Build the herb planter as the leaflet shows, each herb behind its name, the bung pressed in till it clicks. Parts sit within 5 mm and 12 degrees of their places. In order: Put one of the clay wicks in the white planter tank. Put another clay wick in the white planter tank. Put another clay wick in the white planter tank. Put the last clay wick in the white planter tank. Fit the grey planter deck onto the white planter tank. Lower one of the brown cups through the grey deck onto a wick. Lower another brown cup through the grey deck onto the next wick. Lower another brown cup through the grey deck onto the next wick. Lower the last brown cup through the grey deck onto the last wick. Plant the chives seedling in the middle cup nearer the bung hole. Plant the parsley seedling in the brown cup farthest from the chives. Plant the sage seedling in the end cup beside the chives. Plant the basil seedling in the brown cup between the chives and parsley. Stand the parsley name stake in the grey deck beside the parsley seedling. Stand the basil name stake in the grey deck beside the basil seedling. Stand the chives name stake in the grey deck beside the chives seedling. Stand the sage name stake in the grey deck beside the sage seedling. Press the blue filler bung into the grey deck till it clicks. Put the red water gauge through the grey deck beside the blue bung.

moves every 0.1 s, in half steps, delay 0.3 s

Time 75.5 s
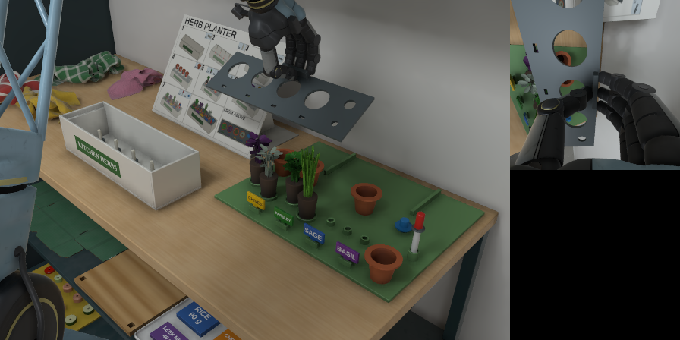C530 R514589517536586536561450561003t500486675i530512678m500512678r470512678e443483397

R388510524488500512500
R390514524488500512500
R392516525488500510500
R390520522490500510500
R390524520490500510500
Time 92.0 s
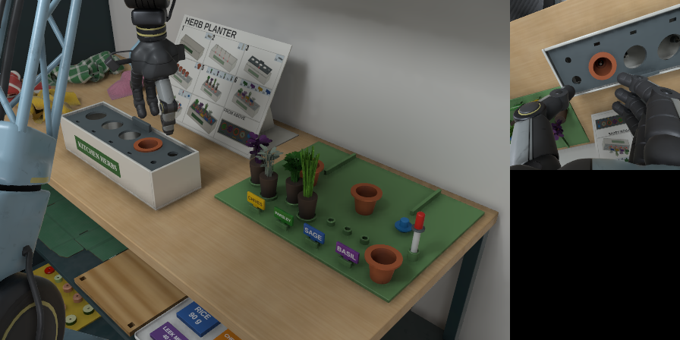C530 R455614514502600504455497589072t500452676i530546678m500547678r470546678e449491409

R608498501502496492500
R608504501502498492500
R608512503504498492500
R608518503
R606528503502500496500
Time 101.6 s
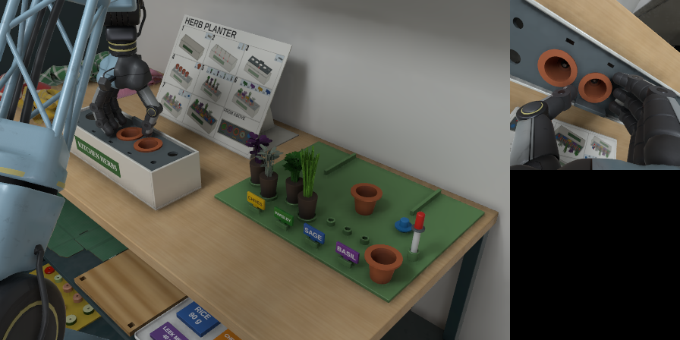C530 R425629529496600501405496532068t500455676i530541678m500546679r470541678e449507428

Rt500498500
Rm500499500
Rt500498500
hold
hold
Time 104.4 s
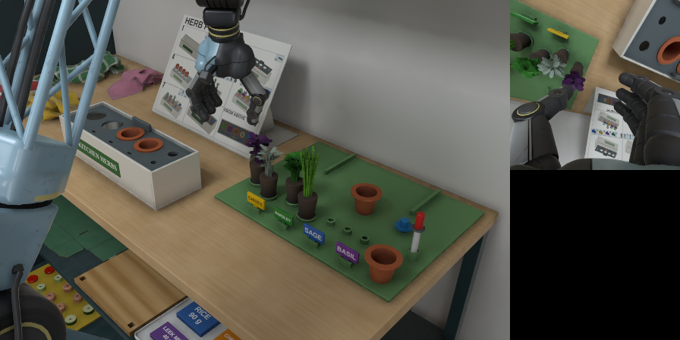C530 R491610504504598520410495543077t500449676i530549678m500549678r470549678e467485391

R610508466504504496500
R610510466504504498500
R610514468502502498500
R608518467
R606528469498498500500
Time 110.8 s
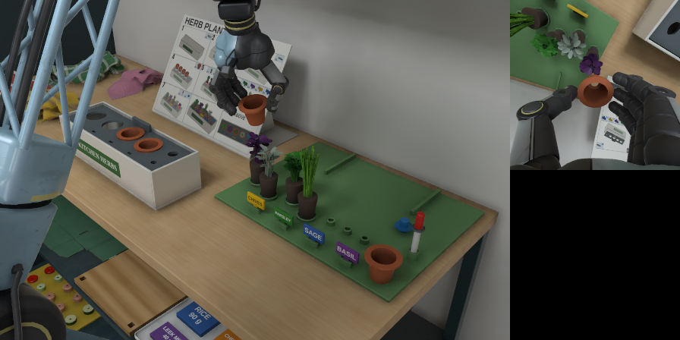C530 R490605512512597523408502539062t500457676i530538678m500543678r470539678e462486395

R393500541494496506500
R393502541492498506500
R393502541492498506500
R393504541492496506500
R393506539492496506500
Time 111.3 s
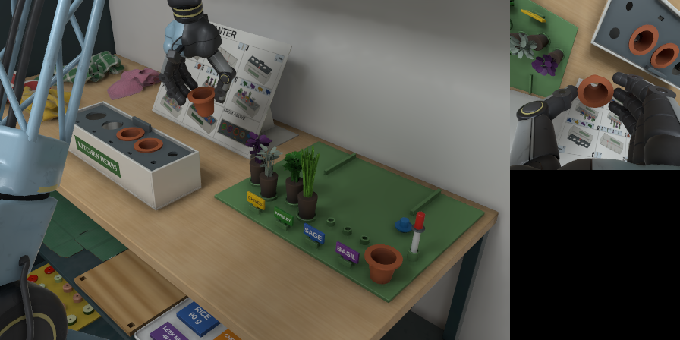C530 R462605523507598516407500537062t500457676i530538678m500543678r470539678e456490406

R393508541490496506500
R393512541490496506500
R393518541492496506500
R397524537492498506500
R408534533492498506500
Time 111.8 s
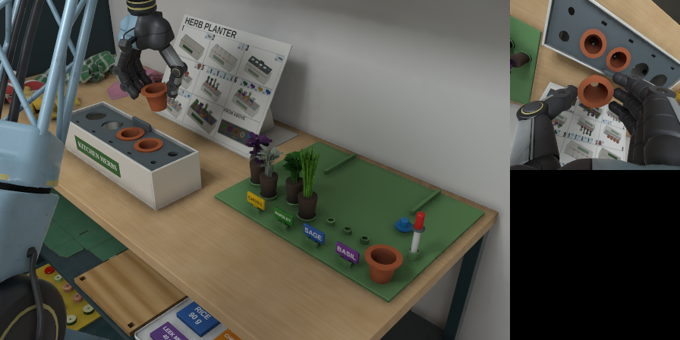C530 R436606532502600508406499534062t500457676i530538678m500543678r470539678e448499420

R424546529494498504500
R452546517496498504500
R478538508
R496524502
R500514500e506506504
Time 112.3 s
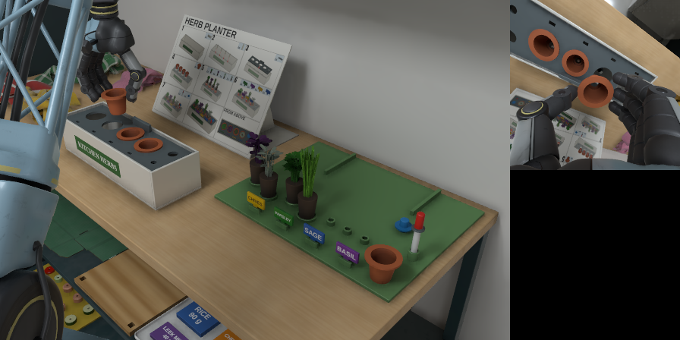C530 R412616541498600501405498532062t500457676i530538678m500543678r470539678e440512434

Re506502502
hold
hold
hold
R502508500500500502500
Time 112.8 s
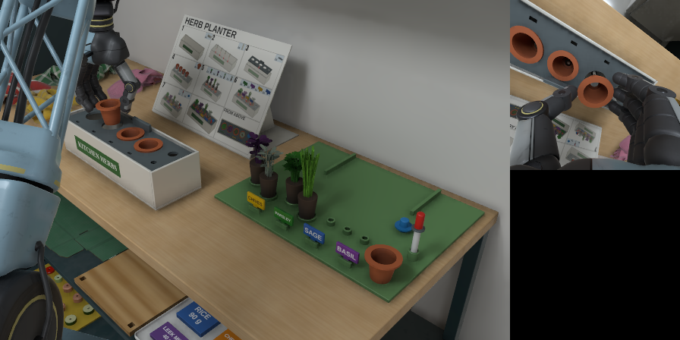C530 R411620542497600501405497532062t500457676i530538678m500543678r470539678e440513435

R502516500500500504500
R502522500
R502522500
R500524498
R500526498
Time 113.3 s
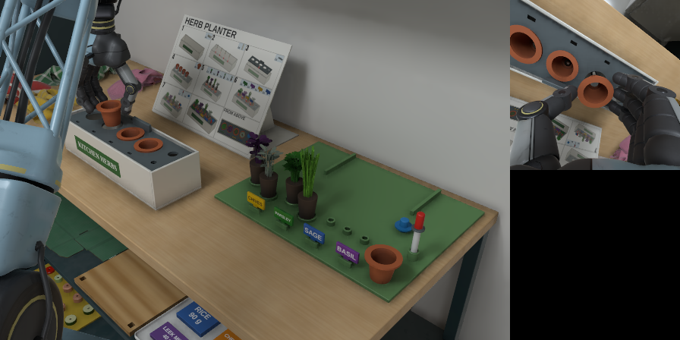C530 R411622542495600501405495532062t500457676i530538678m500543678r470539678e441514436

R500522500
R500514500t500503500m500495499
Rt500501500m500498500
Rt500499500m500501500
Ri500501500r500501500
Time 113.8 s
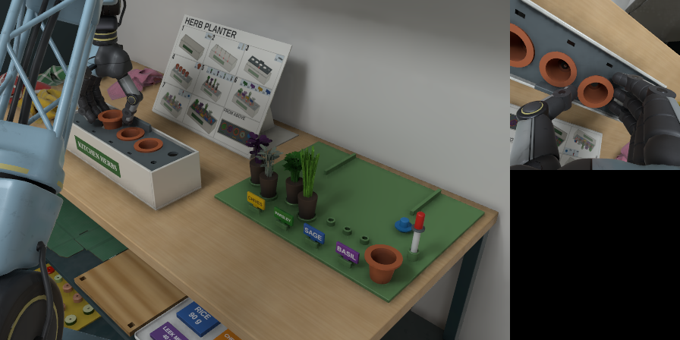C530 R411628542495600501405495532062t500457676i530538678m500543678r470539678e441516437

Rt500499500i500502500m500501500r500502500
Rt500499500m500501500
Rt500496500i500504500m500503500r500504500
Rt500495500i500506500m500504500r500506500
Rt500496500i500506500
Rm500501499
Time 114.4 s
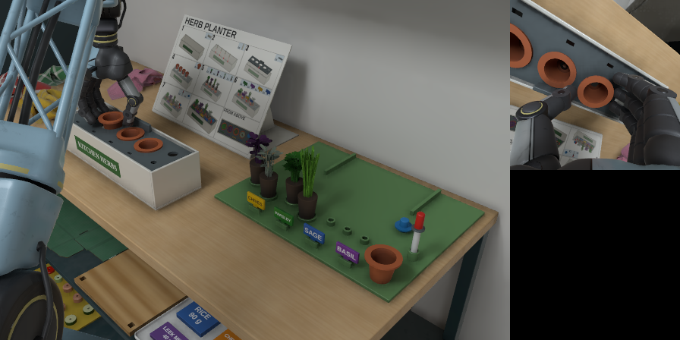C530 R411628542495600501405495532066t500455676i530540678m500545679r470541678e442516437

hold
hold
R502486500m500499500
R502468498
R512446488500502500500
R524436474500506500500
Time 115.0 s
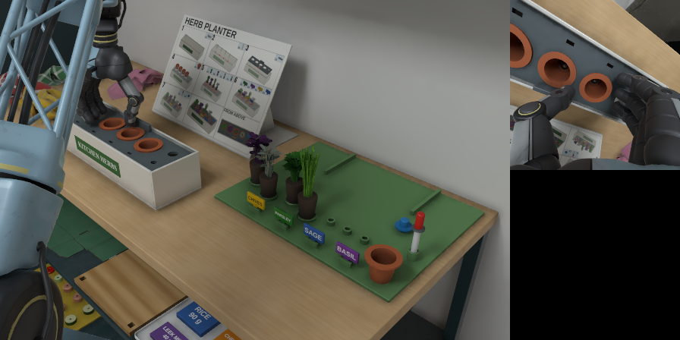C530 R411628542495600501405495532072t500452676i530546678m500547678r470546677e442516437

R547438455500512500500
R565452437500518500500
R577466427498520500500
R579478423498522500500
R581486423498522500500
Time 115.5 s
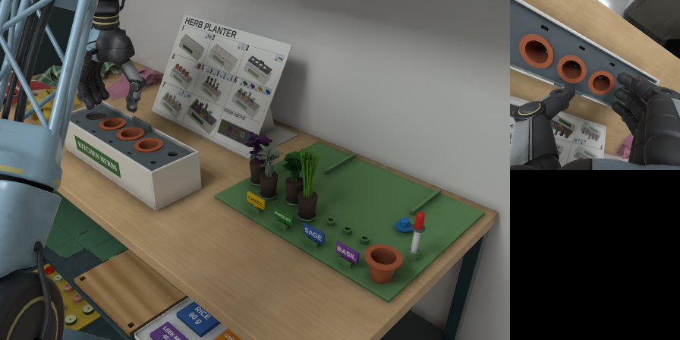C530 R418615535495600502407495538071t500452676i530546678m500546678r470546677e445504426

R581488421498522500500t500498500i500502500m500502500r500502500
R583490421498522500500t500496500i500504500m500503500r500504500
R583494421498522500500t500497500
R581496421498522500500
R581496423500522500500
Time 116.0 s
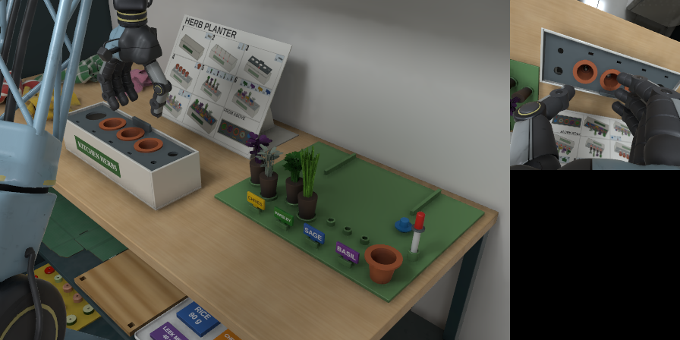C530 R439610515496600503417495555072t500451676i530547678m500547678r470546677e451490407

R583496421498522498500
R583498423498522498500
R583500423498522500500
R585500423498522500500
R585500423498522500500
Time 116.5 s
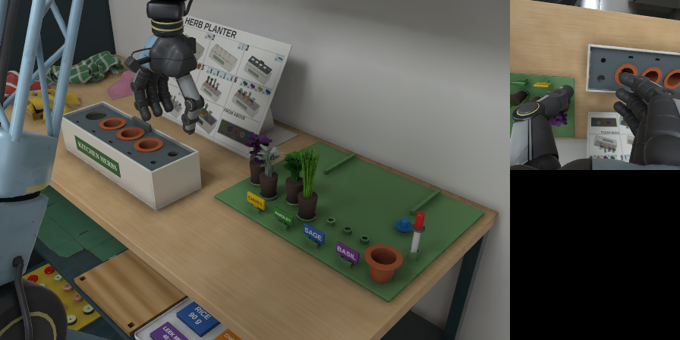C530 R460609494497600503429495571077t500449676i530550678m500549678r470549677e454481391

R585502427500522498500
R585504427500524498500
R585504425498524500500
R587504427498522500500
R589506431498522500500
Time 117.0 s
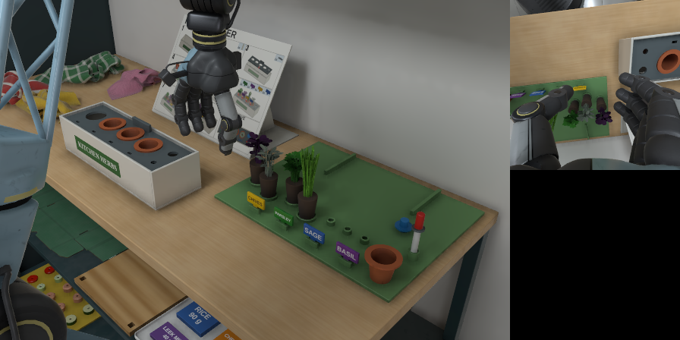C530 R482609475498600504445495583077t500449676i530550678m500549678r470549677e455477378

R589508431498522498500
R591510431498522498500
R591512433498524498500
R593516435498524500500
R593520439500522500500
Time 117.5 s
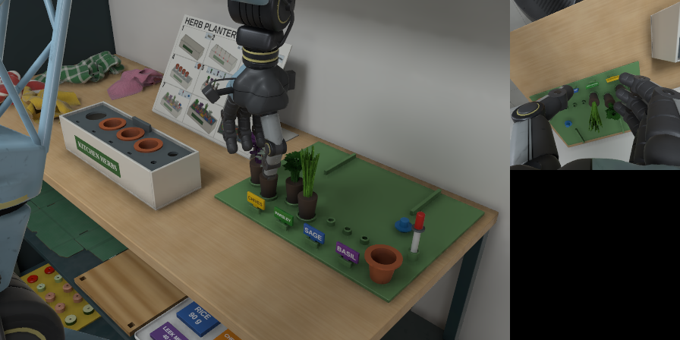C530 R507611454499600504465496594077t500449676i530550678m500549678r470549677e458475371

R595522441500522498500
R595522445498524498500
R595526447498524498500
R597534449498522498500
R593542451500522500500
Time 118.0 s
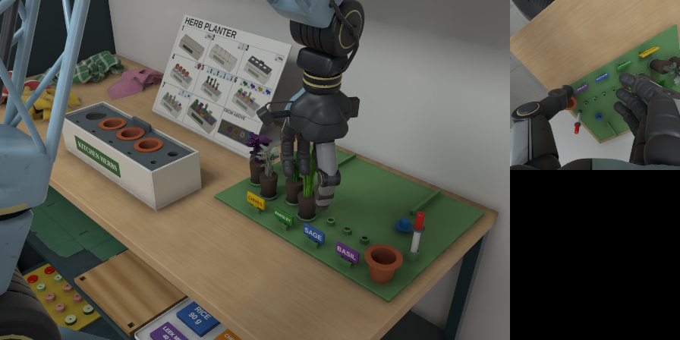C530 R531616438499600504486496599077t500449676i530550678m500549678r470549677e467478371

R579554461500518500500
R560562471500514498500e556530513
R536554482498508498500e542524511
R516540490500504498500
R504524498
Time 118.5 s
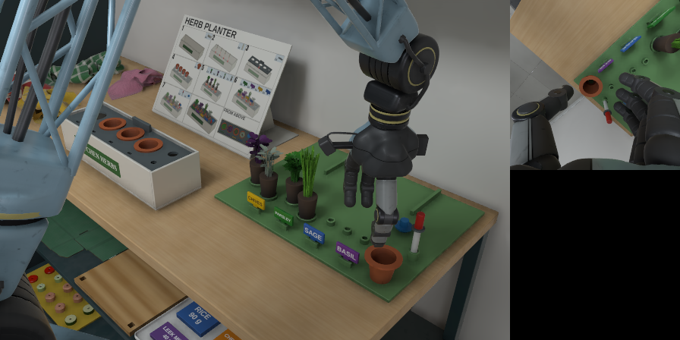C530 R552627428499600503502497600077t500449676i530550678m500549678r470549677e481484374

R500514500
R500506500
hold
hold
hold
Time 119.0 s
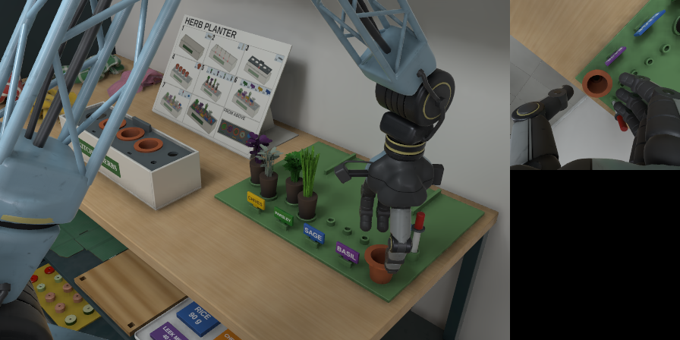C530 R555635426500600503505497600077t500449676i530550678m500549678r470549677e486487375

hold
R500516506
R500534510
R500538510
R500530504
R498516498
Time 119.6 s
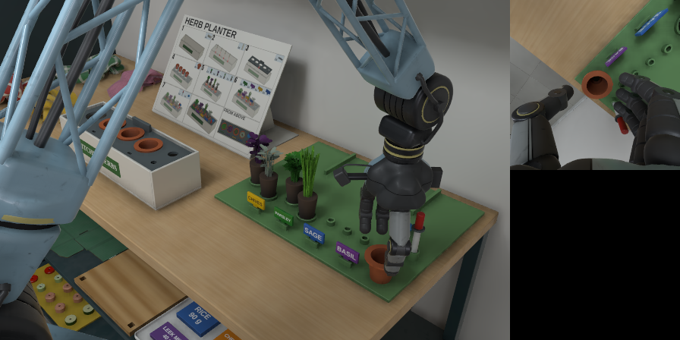C530 R555638427500600503505497600077t500449676i530550678m500549678r470549677e487489377

R500510498
R500504500
hold
Rt500502500i500498500m500498500r500498500
Rt500505500i500495500m500495500r500495500
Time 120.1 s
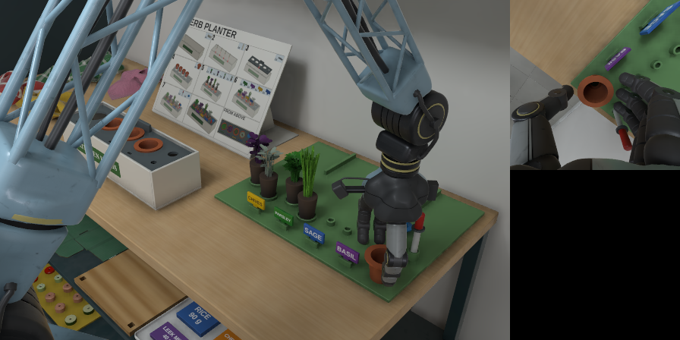C530 R555643427500600503505497600077t500449676i530550678m500549678r470549677e490491378

Rt500509500i500491500m500491500r500491500
Rt500505500i500490500m500495500r500495500
Rt500505500i500495500m500495500r500495500
Rt500505500i500496500m500496500r500496500
Rt500503500i500501500m500498500r500499500
Rt500505499i500499500m500498500r500499500
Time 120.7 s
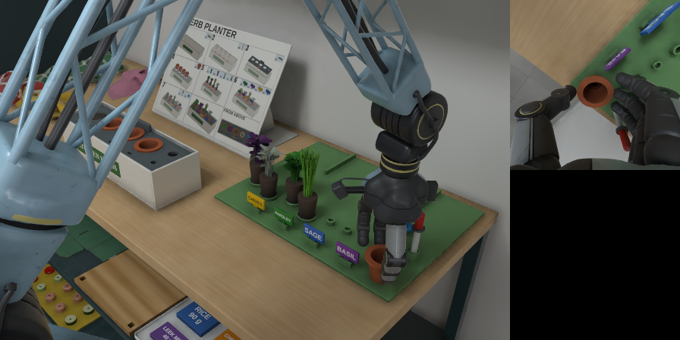C530 R555643427500600503505497600063t500456676i530540678m500542678r470542678e490491378

hold
Rt500505499i500498500m500496499r500498500
Rt500504500
Ri500498500m500495499
Rm500494500
R500498500r500499500
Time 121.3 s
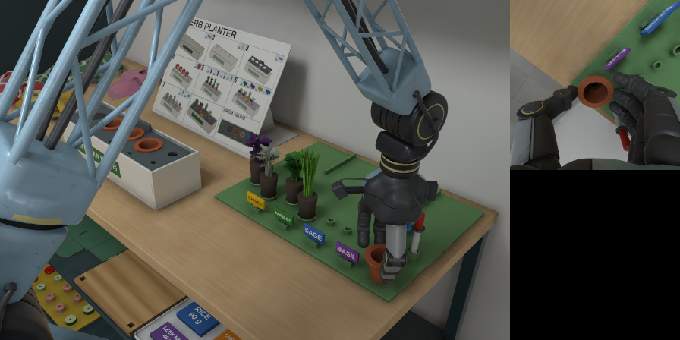C530 R555643427500600503505497600060t500459675i530539678m500542678r470539678e490491378

R500486500t500504499i500499500r500498500
R500472500
R500460500
R498454502
R488440508500502500500
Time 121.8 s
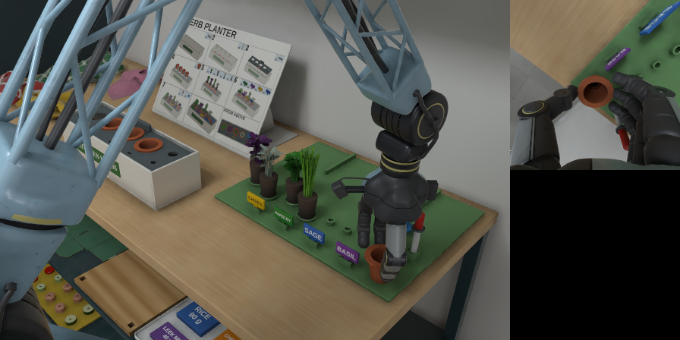C530 R555641427500600503505497600060t500459676i530537678m500542678r470538678e488489377

R472428516500504500500
R448426531500506500500
R425434543498508500500
R413448553498510500500
R407456557500512500500
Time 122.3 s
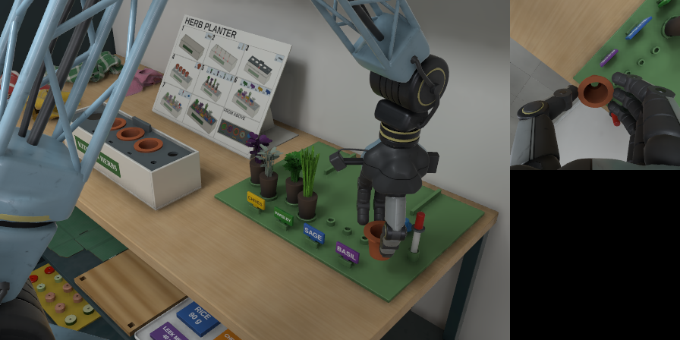C530 R550624431501600504508496600060t500459675i530537678m500542679r470537678e478483373

R405464561500512502500
R405468563500512502500
R405474565500512502500
R405476565500510500500
R405478565500510500500
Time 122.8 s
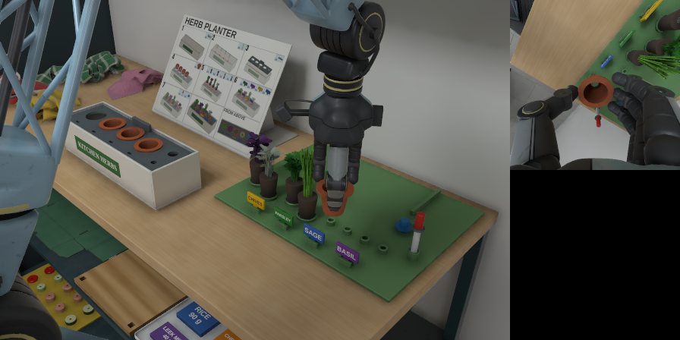C530 R526613446502600503518497598060t500459675i530537678m500542679r470537678e462477373

R407480567500512500500
R409484569500512502500
R409486571502510502500
R407488573502510502500
R407488573500512500500
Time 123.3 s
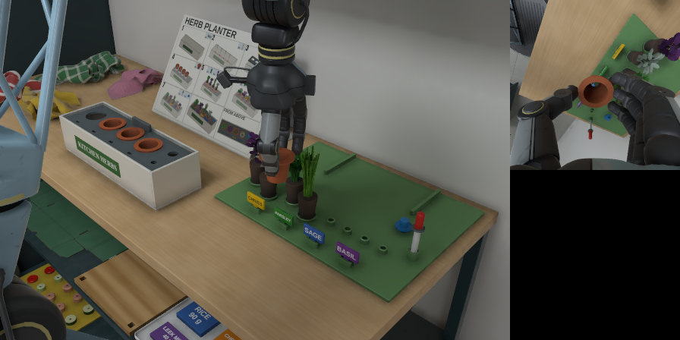C530 R504608461503600502527497596060t500459675i530537678m500542679r470537678e453476376

R409490575500512500500
R411494573500510500500
R411494573500510502500
R411494577502510502500
R411496577502512500500t500504500i500499500m500493499
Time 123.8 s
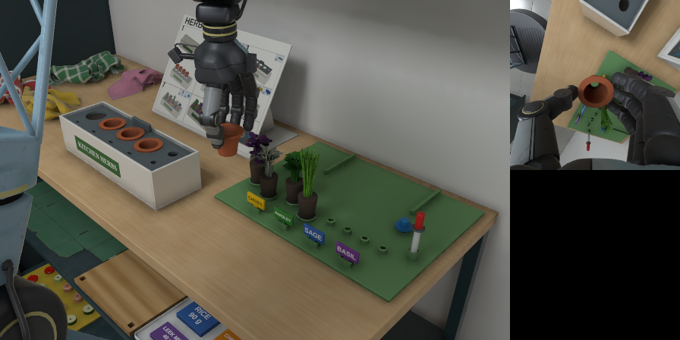C530 R478605482503600502538497593060t500459675i530537678m500542679r470537678e447478385

R411496577502512500500
R411496577500510500500
R413498577500510500500
R413500577500510500500
R413500577502510502500
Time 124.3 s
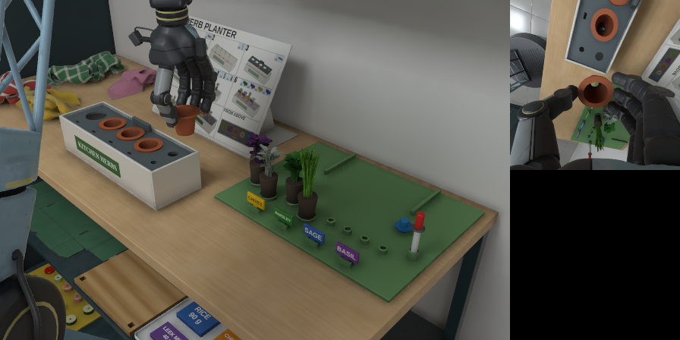C530 R455603502503600502547497588059t500459676i530536678m500542678r470537678e442483398

R415502577502512502500
R415502577502512500500
R413504577500510500500
R413506579500510500500
R415510579502512500500
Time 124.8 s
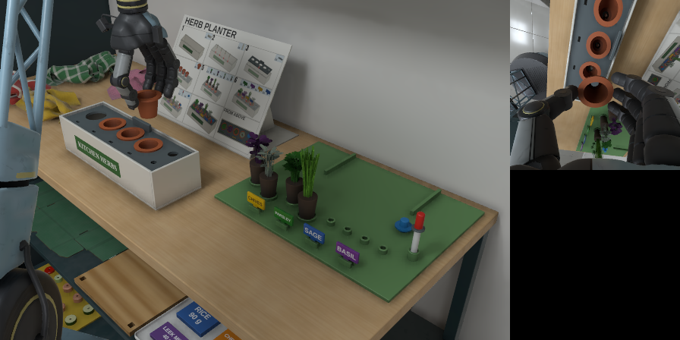C530 R435604520503600501555497583059t500459676i530536678m500542678r470537678e434493414

R415512579502512500500
R415516577502510500500
R417524575502510500500
R427540567502508500500
R439550555502508502500
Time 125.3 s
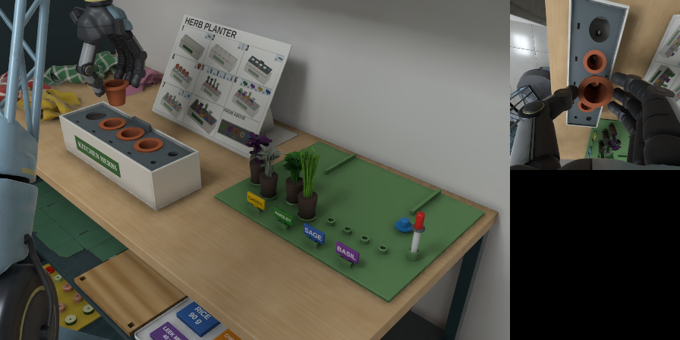C530 R410606543503600501564497577059t500459676i530536678m500542678r470537678e423509432

R464552535
R484542516502502500500
R496526504
R500514500
R502508500
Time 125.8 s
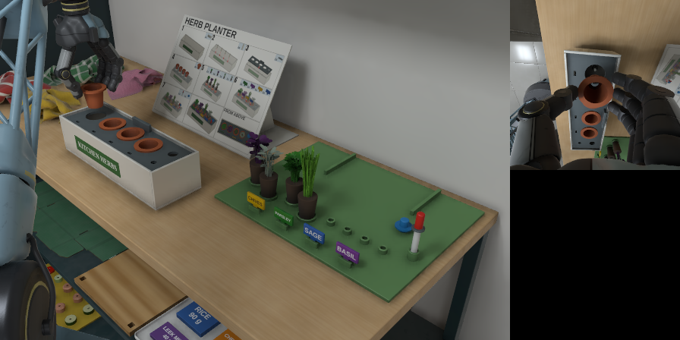C530 R397617555503600501568497573059t500459676i530536678m500542678r470537678e415525443

R502502500
hold
hold
R500508498506500500500
R500518498510500500500
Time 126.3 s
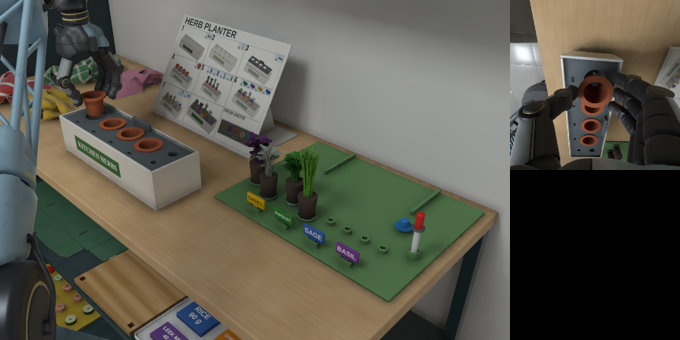C530 R397620556503600501568497573059t500459676i530536678m500542678r470537678e414526444

R498524498
R500526498e506500502
R500530500e506506506
R502528498e502508504
R500520500e500508504
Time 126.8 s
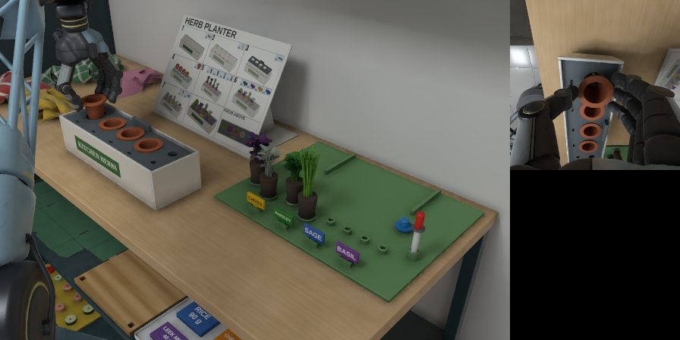C530 R396624556503600506568494573059t500459676i530536678m500542678r470537678e415524442

R498512500t500503500m500494499
Rt500501500m500498500
Rt500499500m500501500
Ri500501500r500501500
Rt500499500i500502500m500501500r500502500
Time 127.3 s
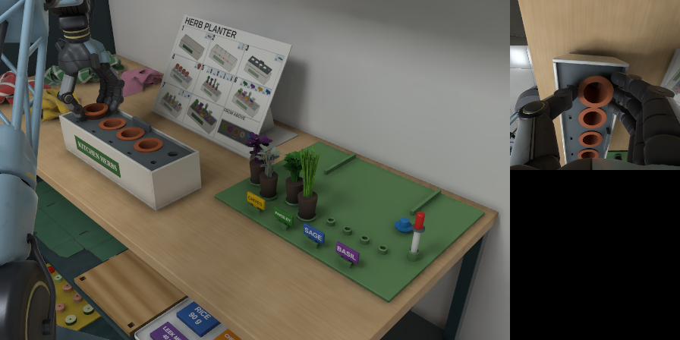C530 R397629555503600506568494573060t500458676i530536678m500542678r470537678e415525443

Rt500499500m500501500
Rt500497500i500504500m500503500r500504500
Rt500493500i500508500m500506500r500508500
Rt500494500m500505500
Ri500506501m500502500
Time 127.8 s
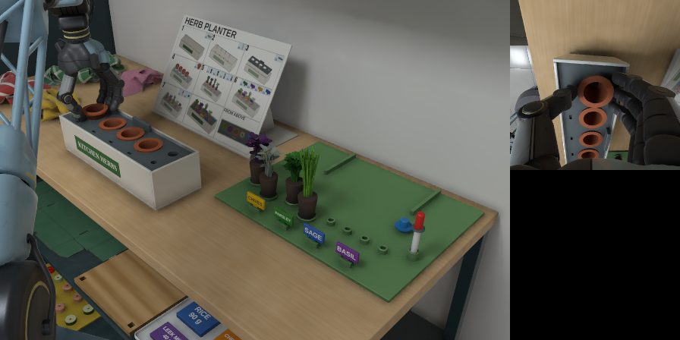C530 R397629555503600506568494573065t500456676i530539678m500545679r470540678e415525443

Ri500503500m500499499
hold
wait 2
R502486500
R504468498
R512446492500502498500
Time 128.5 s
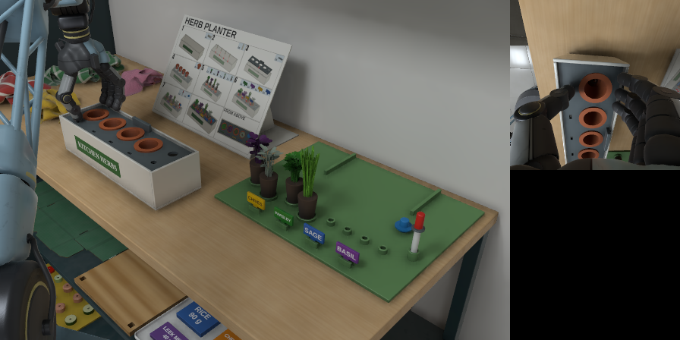C530 R397629555503600506568494573072t500451676i530546678m500547678r470546678e415525443

R526436482
R550438467500506498500
R575448451498508498500
R587460443498510496500
R591472441496510496500t500502499i500498500m500498500r500499500
